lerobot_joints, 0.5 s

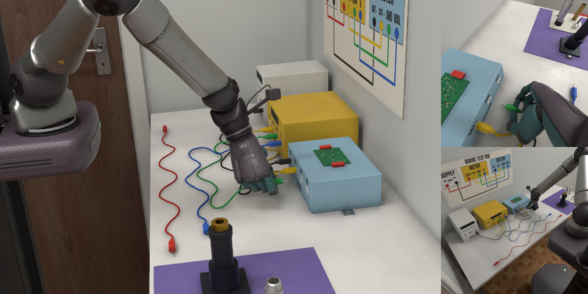R joints 48 56 50 114 80 -45 -9, 532 -83 33, 42 37 -83, -1 -91 -41, 3, tips 18 34 106, 19 58 108, 7 44 63, -10 43 56, -22 42 51. Torso joints 685. Base. Camera 343 -1234 608, 6 92 -38, 99 -10 -7
{"j1.pos": 48.3, "j2.pos": 55.6, "j3.pos": 49.6, "j4.pos": 114.4, "j5.pos": 79.6, "j6.pos": -45.3, "j7.pos": -8.8, "grip.pos": 3, "thumb_x.pos": 18.4, "thumb_y.pos": 33.7, "thumb_z.pos": 106.0, "index_x.pos": 18.6, "index_y.pos": 58.1, "index_z.pos": 107.8, "middle_x.pos": 6.5, "middle_y.pos": 44.4, "middle_z.pos": 63.1, "ring_x.pos": -9.8, "ring_y.pos": 42.8, "ring_z.pos": 56.0, "little_x.pos": -22.0, "little_y.pos": 41.6, "little_z.pos": 51.4, "t1.pos": 685.0, "forward.pos": 0.0, "left.pos": 0.0, "turn_left.pos": 0.0}

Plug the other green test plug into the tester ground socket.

{"j1.pos": 45.3, "j2.pos": 57.7, "j3.pos": 49.4, "j4.pos": 107.9, "j5.pos": 84.4, "j6.pos": -47.0, "j7.pos": -13.3, "grip.pos": 0, "thumb_x.pos": 18.0, "thumb_y.pos": 36.9, "thumb_z.pos": 104.9, "index_x.pos": 18.9, "index_y.pos": 54.6, "index_z.pos": 106.2, "middle_x.pos": 6.5, "middle_y.pos": 44.5, "middle_z.pos": 63.1, "ring_x.pos": -9.9, "ring_y.pos": 42.6, "ring_z.pos": 56.2, "little_x.pos": -21.5, "little_y.pos": 41.2, "little_z.pos": 51.7, "t1.pos": 685.0, "forward.pos": 0.1, "left.pos": 0.0, "turn_left.pos": 0.0}
